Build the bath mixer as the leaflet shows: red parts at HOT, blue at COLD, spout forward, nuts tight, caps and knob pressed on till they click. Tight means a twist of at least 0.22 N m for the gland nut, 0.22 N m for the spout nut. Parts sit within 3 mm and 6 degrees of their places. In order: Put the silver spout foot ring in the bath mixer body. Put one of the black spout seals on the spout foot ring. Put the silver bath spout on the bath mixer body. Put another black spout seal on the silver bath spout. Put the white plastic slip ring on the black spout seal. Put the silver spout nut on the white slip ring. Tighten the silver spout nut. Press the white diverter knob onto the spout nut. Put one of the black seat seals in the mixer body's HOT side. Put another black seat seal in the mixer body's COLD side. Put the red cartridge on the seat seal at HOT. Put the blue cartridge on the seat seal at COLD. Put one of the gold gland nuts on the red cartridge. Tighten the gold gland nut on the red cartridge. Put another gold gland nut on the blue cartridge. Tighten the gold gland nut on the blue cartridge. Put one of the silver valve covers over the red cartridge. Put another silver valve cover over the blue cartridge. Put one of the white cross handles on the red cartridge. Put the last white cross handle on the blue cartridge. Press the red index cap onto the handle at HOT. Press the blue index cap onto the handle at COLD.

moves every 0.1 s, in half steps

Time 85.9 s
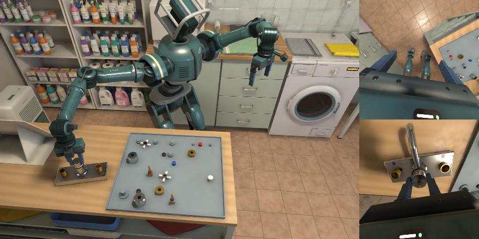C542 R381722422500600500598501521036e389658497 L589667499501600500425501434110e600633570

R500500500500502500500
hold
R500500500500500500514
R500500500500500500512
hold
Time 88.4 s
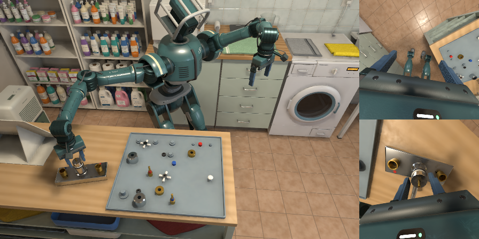C542 R381722422499600499427499432048e388663497 L589667499501600500425501434110e600633570

R500500500500386500500
R500500500503384500500
R500500500503384500500
R500500500500386500500
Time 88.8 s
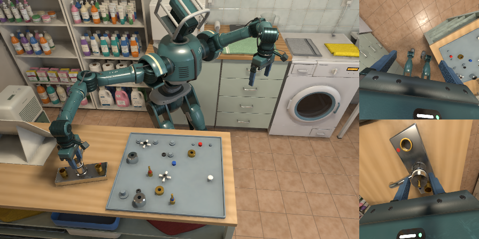C542 R381722422499600500505500400048e388663497 L589667499501600500425501434110e600633570

R500500500500386500500
R500500500500386500500
R501500498501384498500
R500500500500402500500
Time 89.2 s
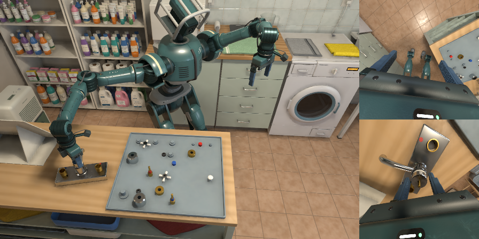C542 R381722422499600500579501439048e388664497 L589667499501600500425501434110e600633570

R500500500500446500500
hold
hold
R500500500500502500472
